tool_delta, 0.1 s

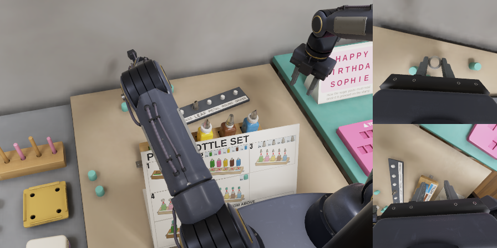R 389 719 741, 0 100 0, 73 0 -68, 47. L -128 902 873, -20 87 46, 91 0 40, 33. Base. Camera 951, 4 78 63, 100 -5 0

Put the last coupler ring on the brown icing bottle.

L485526460493500512468 B500500500
